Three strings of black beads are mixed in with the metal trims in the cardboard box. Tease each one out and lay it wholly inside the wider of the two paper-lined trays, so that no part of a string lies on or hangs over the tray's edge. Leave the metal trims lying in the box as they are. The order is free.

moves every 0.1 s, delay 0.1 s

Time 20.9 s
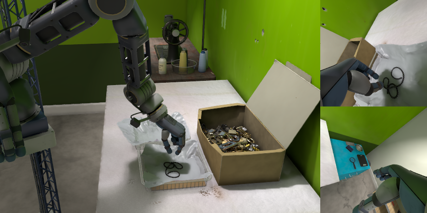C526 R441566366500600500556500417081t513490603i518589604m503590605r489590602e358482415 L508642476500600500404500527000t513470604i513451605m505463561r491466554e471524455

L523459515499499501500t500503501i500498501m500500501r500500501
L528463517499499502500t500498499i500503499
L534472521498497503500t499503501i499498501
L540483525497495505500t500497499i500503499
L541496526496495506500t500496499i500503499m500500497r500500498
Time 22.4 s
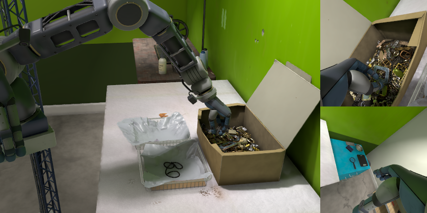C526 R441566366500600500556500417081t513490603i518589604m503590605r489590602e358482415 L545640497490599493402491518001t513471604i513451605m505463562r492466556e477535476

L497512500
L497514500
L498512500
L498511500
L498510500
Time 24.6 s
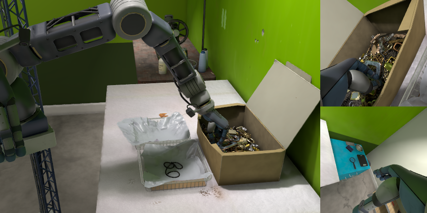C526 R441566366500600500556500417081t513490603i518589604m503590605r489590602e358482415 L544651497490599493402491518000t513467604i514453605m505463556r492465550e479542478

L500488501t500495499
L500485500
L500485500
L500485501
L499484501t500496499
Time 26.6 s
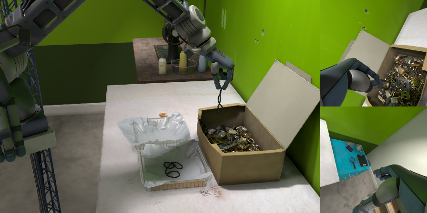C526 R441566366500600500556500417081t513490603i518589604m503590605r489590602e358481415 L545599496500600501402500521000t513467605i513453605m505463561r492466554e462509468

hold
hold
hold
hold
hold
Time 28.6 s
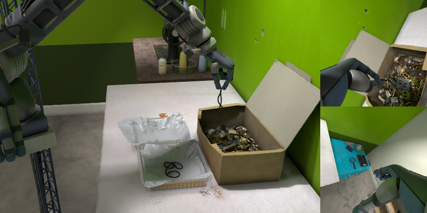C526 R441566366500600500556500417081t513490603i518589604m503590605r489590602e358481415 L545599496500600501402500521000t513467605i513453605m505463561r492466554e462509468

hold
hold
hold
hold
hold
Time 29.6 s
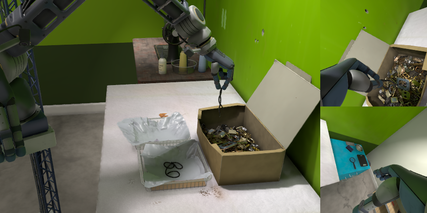C526 R441566366500600500556500417081t513490603i518589604m503590605r489590602e358481415 L545599496500600501402500521000t513467605i513453605m505463561r492466554e462509468

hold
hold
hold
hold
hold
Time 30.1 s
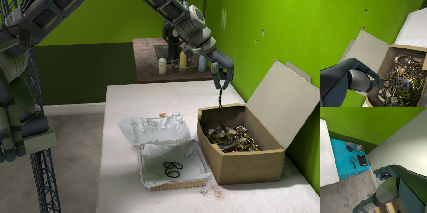C526 R441566366500600500556500417081t513490603i518589604m503590605r489590602e358481415 L545599496500600501402500521000t513467605i513453605m505463561r492466554e462509468

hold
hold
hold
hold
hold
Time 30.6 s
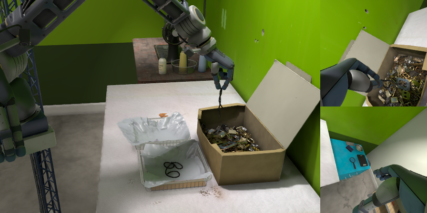C526 R441566366500600500556500417081t513490603i518589604m503590605r489590602e358481415 L545599496500600501402500521000t513467605i513453605m505463561r492466554e462509468

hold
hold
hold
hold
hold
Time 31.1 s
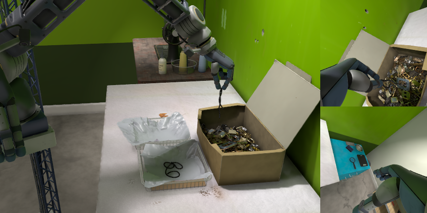C526 R441566366500600500556500417081t513490603i518589604m503590605r489590602e358481415 L545599496500600501402500521000t513467605i513453605m505463561r492466554e462509468

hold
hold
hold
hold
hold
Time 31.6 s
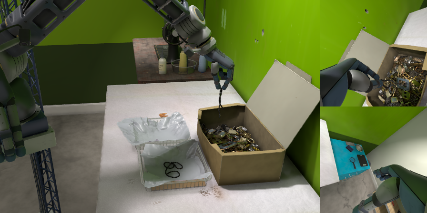C526 R441566366500600500556500417081t513490603i518589604m503590605r489590602e358481415 L545599496500600501402500521000t513467605i513453605m505463561r492466554e462509468

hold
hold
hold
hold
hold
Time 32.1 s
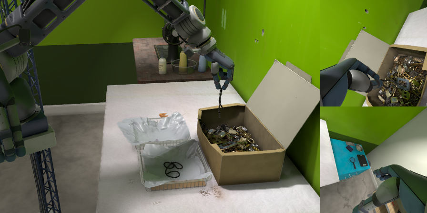C526 R441566366500600500556500417081t513490603i518589604m503590605r489590602e358481415 L545599496500600501402500521000t513467605i513453605m505463561r492466554e462509468

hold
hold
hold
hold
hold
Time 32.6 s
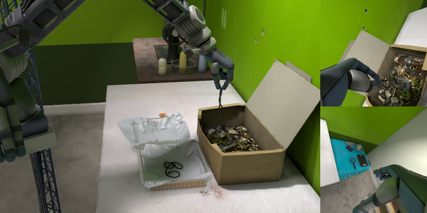C526 R441566366500600500556500417081t513490603i518589604m503590605r489590602e358481415 L545599496500600501402500521000t513467605i513453605m505463561r492466554e462509468

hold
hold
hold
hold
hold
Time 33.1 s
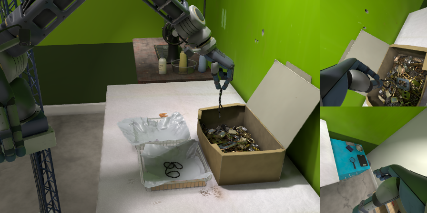C526 R441566366500600500556500417081t513490603i518589604m503590605r489590602e358481415 L545599496500600501402500521000t513467605i513453605m505463561r492466554e462509468

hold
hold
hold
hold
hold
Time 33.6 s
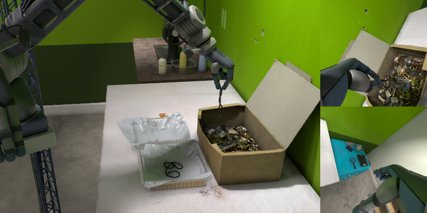C526 R441566366500600500556500417081t513490603i518589604m503590605r489590602e358481415 L545599496500600501402500521000t513467605i513453605m505463561r492466554e462509468

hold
L493499497
L485499493500501500500e492492495
L478498489e488487494
L472498487500501500500e484483495
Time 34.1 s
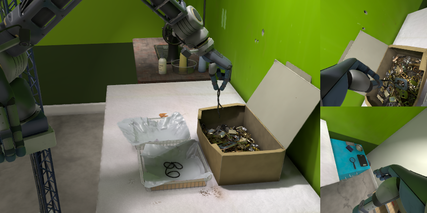C526 R441566366500600500556500417081t513490603i518589604m503590605r489590602e358482415 L542599494500600501402500522000t513467605i513453605m505463561r492466554e460508467

L467498483499502500500
L463499481499502500500
L462500480500502500500
L462501481500503500500
L466507482
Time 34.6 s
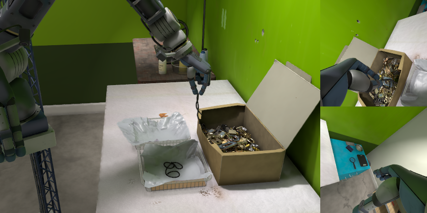C526 R441566366500600500556500417081t513490603i518589604m503590605r489590602e358481415 L524599485500600500403500524000t513467605i513453605m505463561r492466554e448497465

L472514486
L481522491500501501500
L489528495
L495531498
L498531500
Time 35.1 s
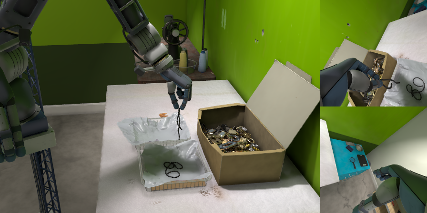C526 R441566366500600500556500417081t513490603i518589604m503590605r489590602e358481415 L512609478500600500404500527000t513467605i513453605m505463561r492466554e447496464

L499531501
L499531501
L499531501
L499531501
L499531500
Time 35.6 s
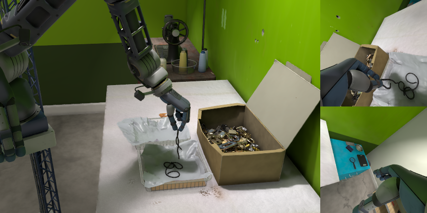C526 R441566366500600500556500417081t513490603i518589604m503590605r489590602e358481415 L511627478499600500404499527000t513467605i513453605m505463561r492466554e460508461

L499531500e520527498
L499530500
L499529500
L500526500
L499522501
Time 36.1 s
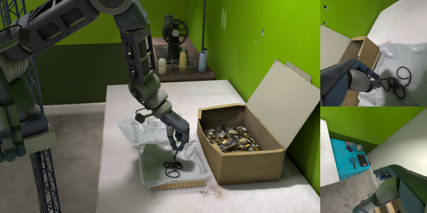C526 R441566366500600500556500417081t513490603i518589604m503590605r489590602e358481415 L511644478499600500404499527000t513467605i513453605m505463561r492466554e471523459

L499518501
L499513500
L499507500e503506503
Le501501504
hold
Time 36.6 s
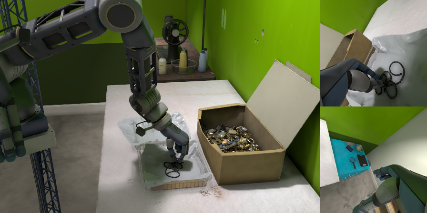C526 R441566366500600500556500417081t513490603i518589604m503590605r489590602e358481415 L511653478500600500404500527000t513467605i513453605m505463561r492466554e476532458

hold
Li500501500m500500501
Lt500501500i500499500r500500501
Lt500504500i500497500
Lt500506500i499495500m500500501
Lt500506500
hold
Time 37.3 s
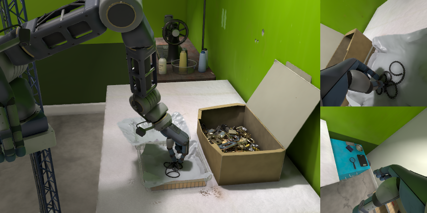C526 R441566366500600500556500417081t513490603i518589604m503590605r489590602e358481415 L511653478500600500404500527001t513470605i513450605m505463562r492466555e476532459

hold
hold
L499497500
L499490500
L500481501t500497499i500502499
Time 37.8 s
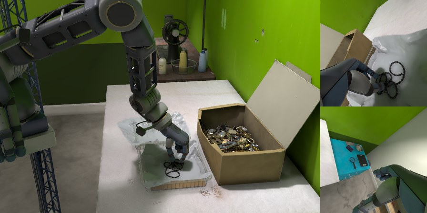C526 R441566366500600500556500417081t513490603i518589604m503590605r489590602e358481415 L511652478500600500404500527006t512474605i513448606m506463562r492466555e475532459

L502473505t501493498i501506498m500500499r500500499
L505468510t500498500i500501500m499500500r500500501
L510464517t500496499i500503499m500500499r500500499
L514461523t500497499i500503499m500500497r500500498e482472522
L518462527501501501500t500496499
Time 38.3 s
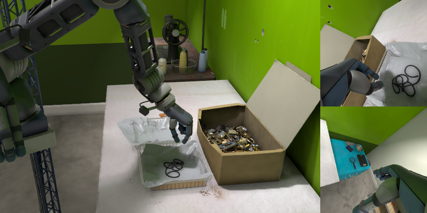C526 R441566366500600500556500417081t513490603i518589604m503590605r489590602e358481415 L515636483500600500404500527000t513470604i513452604m505463562r492466555e469519462

L520465530503502504500m500500497r500500498
L521475531506504508500i500501500m500500497r500500498
L521486531509505511500r500500498
L520495529510505512500m500500498r500500498
L518498526510505512500t499504502i499496502m500501504r500500504
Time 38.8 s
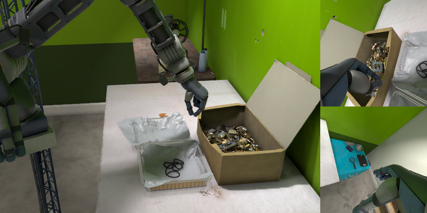C526 R441566366500600500556500417081t513490603i518589604m503590605r489590602e358482415 L526623500487599511407484532000t513467603i514455604m505463557r492466551e465513470

L517500525511506513500m500502504
L518500525511506513500t500504501
L518500525510505512500m500500502e520538493
L518502525510505512500m500499501
L518510524510506512500
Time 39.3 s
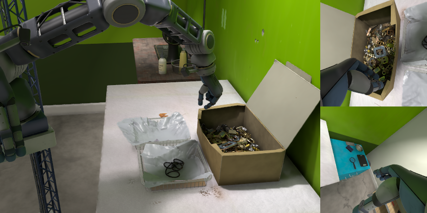C526 R441566366500600500556500417081t513490603i518589604m503590605r489590602e358481415 L536623514466589532417456535001t512471605i513451606m505465561r492466555e475530465

L516519523509505510500m500499501
L510530517505502506500
L506537509
L502532505
L501522503500501499500
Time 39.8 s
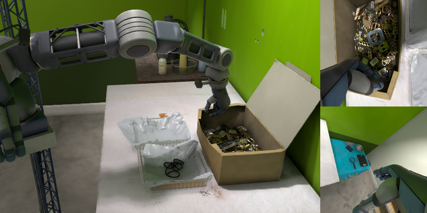C526 R441566366500600500556500417081t513490603i518589604m503590605r489590602e358481415 L542638523457580542426442534001t513471604i513451606m505464562r492466556e482553472

L501510502
hold
L499499500
hold
L499499500500500500500
L498503503500499502500
L496507505501498505500
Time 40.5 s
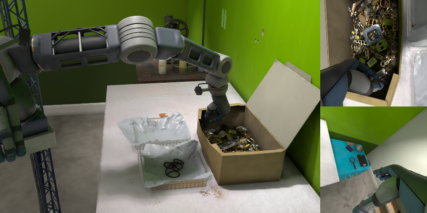C526 R441566366500600500556500417081t513490603i518589604m503590605r489590602e358481415 L542642524458580543426442535001t513471604i513451606m505464562r492466556e483557474

L495508506501498505500
L495508506501498504500
L495508506
L494508505500499501500
L494506504
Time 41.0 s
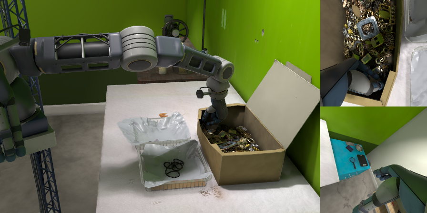C526 R441566366500600500556500417081t513490603i518589604m503590605r489590602e358481415 L540647527451576542429437531001t513471604i513451606m505464562r492466556e483564477

L494505504
L496503502
hold
hold
L499499501t499499500i500502500
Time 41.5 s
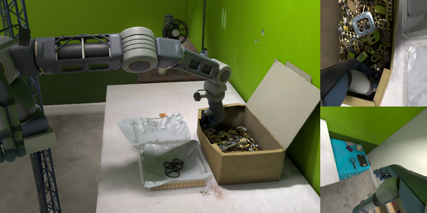C526 R441566366500600500556500417081t513490603i518589604m503590605r489590602e358481415 L538649528450576542429436531001t513471604i513451606m505464562r492466556e483565477

Lt500496499i501506498m500500499r500500499
Lm500500497r500500498
hold
Lt500497499m500500497r500500498
Lm500500498r500500498
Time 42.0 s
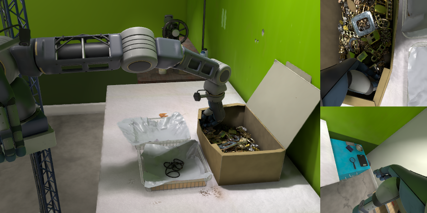C526 R441566366500600500556500417081t513490603i518589604m503590605r489590602e358481415 L538649528450576542429436531000t513469604i514454605m505463560r492466554e483565478

Lm500500498r500500498
Lr500500498
hold
L500497499
L503493497
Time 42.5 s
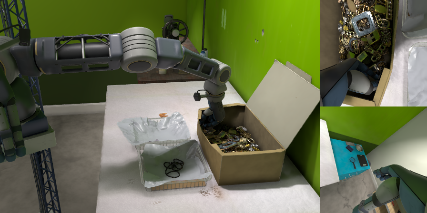C526 R441566366500600500556500417081t513490603i518589604m503590605r489590602e358481415 L538649528450576542429436531000t513468604i514454605m506463558r492466551e483565478

L505490494
L505489492
L504488489
L503488487
L503487487499500499500
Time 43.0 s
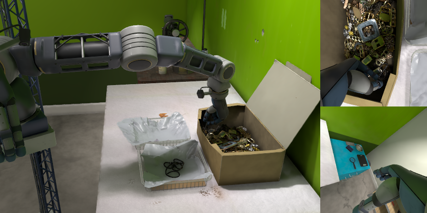C526 R441566366500600500556500417081t513490603i518589604m503590605r489590602e358481415 L541645524450576542429436531000t513468604i514454605m506463558r492466551e483563476

L502485488498500498500e500489488
L500480489497500497500
L499476492496499495500
L498473494494499493500
L497473495494499493500
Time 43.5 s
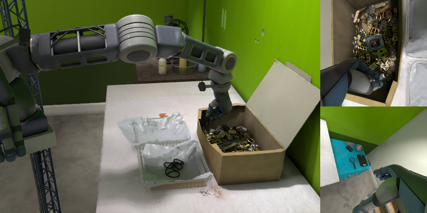C526 R441566366500600500556500417081t513490603i518589604m503590605r489590602e358481415 L542636518454580538426441533000t513468604i514454605m506463558r492466551e483554470

L497471496494498493500
L498466497493497492500
L497462498492496491500
L496460499492495490500
L496458499492495489500e484466503
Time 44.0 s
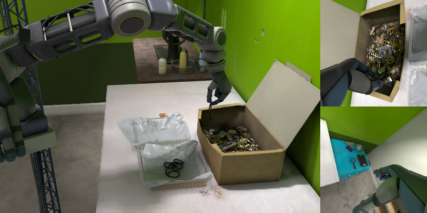C526 R441566366500600500556500417081t513490603i518589604m503590605r489590602e358481415 L541619515465590526417458536000t513468604i514454605m506463558r492466551e477535470

L497458500492496489500
L497458500492496490500
L496459500492495490500
L496465500492496491500m500500499
L497473500494497493500
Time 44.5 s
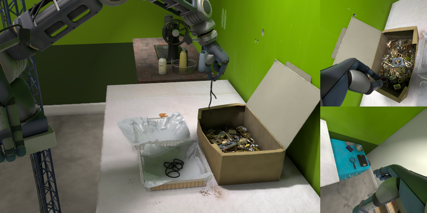C526 R441566366500600500556500417081t513490603i518589604m503590605r489590602e358482415 L541597514483598509407481533000t513468604i514454605m506463558r492466551e467517473

L498483500497498496500i501503499
hold
L499498501r500499499
Li500504499
Lt499497499
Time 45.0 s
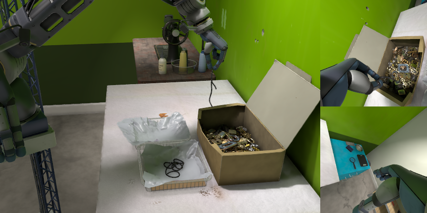C526 R441566366500600500556500417081t513490603i518589604m503590605r489590602e358482415 L540589514490599503405489531000t514468604i514454605m506463557r492465551e463512474

Lm500500499
hold
hold
Lt500496499
hold
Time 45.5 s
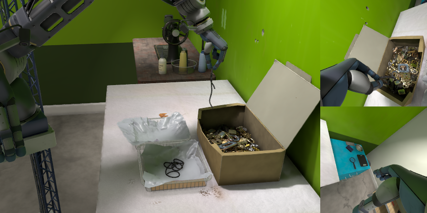C526 R441566366500600500556500417081t513490603i518589604m503590605r489590602e358482415 L540589514490599503406489531000t513468604i514455605m506463556r492465550e463512474

Lr500500499
hold
hold
hold
hold
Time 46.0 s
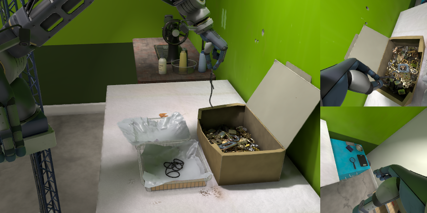C526 R441566366500600500556500417081t513490603i518589604m503590605r489590602e358482415 L540589514490599503406489531000t513468604i514455605m506463556r492465549e463512474

hold
hold
hold
hold
hold
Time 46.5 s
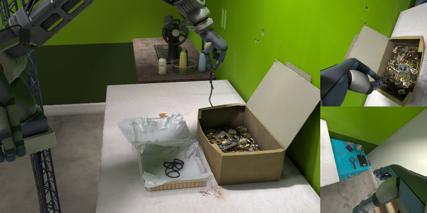C526 R441566366500600500556500417081t513490603i518589604m503590605r489590602e358482415 L540589514490599503406489531000t513468604i514455605m506463556r492465549e463512474

hold
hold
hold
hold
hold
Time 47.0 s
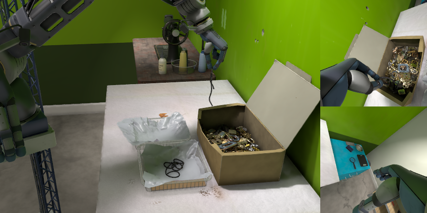C526 R441566366500600500556500417081t513490603i518589604m503590605r489590602e358482415 L540589514490599503406489531000t513468604i514455605m506463556r492465549e463512474

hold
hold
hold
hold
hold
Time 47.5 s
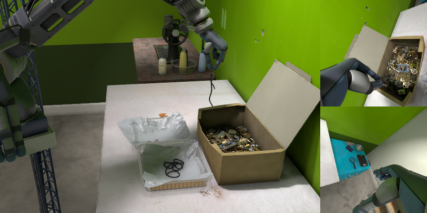C526 R441566366500600500556500417081t513490603i518589604m503590605r489590602e358482415 L540589514490599503406489531000t513468604i514455605m506463556r492465549e463512474

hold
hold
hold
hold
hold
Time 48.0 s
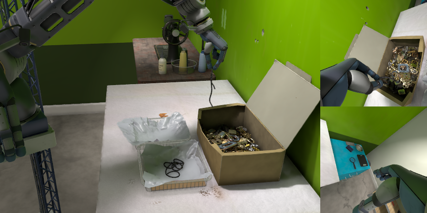C526 R441566366500600500556500417081t513490603i518589604m503590605r489590602e358482415 L540589514490599503406489531000t513468604i514455605m506463556r492465549e463512474

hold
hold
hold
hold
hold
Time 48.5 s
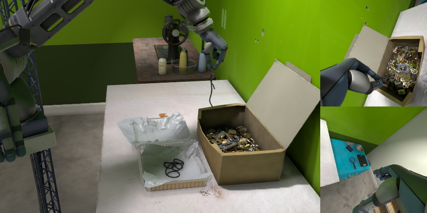C526 R441566366500600500556500417081t513490603i518589604m503590605r489590602e358482415 L540589514490599503406489531000t513468604i514455605m506463556r492465549e463512474

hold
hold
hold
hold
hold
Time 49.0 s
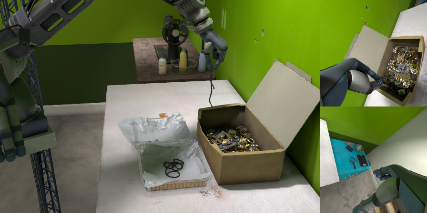C526 R441566366500600500556500417081t513490603i518589604m503590605r489590602e358482415 L540589514490599503406489531000t513468604i514455605m506463556r492465549e463512474

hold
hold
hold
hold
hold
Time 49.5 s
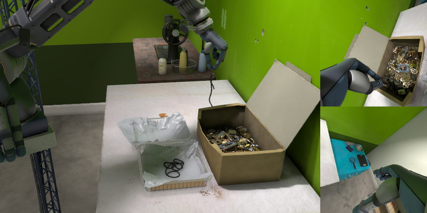C526 R441566366500600500556500417081t513490603i518589604m503590605r489590602e358482415 L540589514490599503406489531000t513468604i514455605m506463556r492465549e463512474

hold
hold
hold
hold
L494499495500500499500
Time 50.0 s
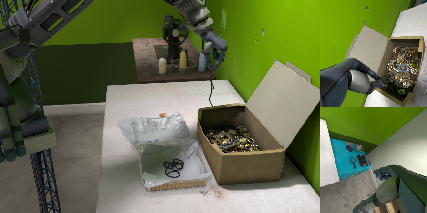C526 R441566366500600500556500417081t513490603i518589604m503590605r489590602e358482415 L540589514490599503406489531000t513468604i514455605m506463556r492465549e463512474

L488499489499500498500
L482499482e488484486
L478498477499500498500
L474498472
L471499470499500498500
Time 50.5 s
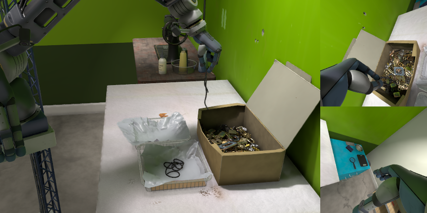C526 R441566366500600500556500417081t513490603i518589604m503590605r489590602e358481415 L534589506492600502405492531000t513468604i514455605m506463556r492465549e458505469

L470499468499500497500
L469499468499500497500
L469499468499500498500
L470500469499500498500
L473506471499500498500
